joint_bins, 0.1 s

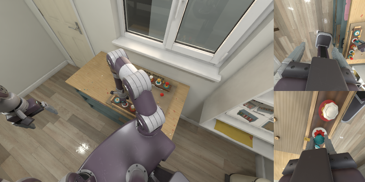R joints 10 43 35 101 62 1 62, 366 -243 87, 1 1 -100, -72 69 0, 34. L joints -2 7 15 102 0 56 2, 415 177 412, 0 0 -100, 0 -100 0, 94. Torso joints 823. Base. Head -43 57. Camera -6 -48 905, 40 -37 -84, -68 -73 0

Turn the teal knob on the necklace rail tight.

128 123 137 123 149 129 149 78 128 128 128 128 128 128 128 255 128 128 128 128 128 128
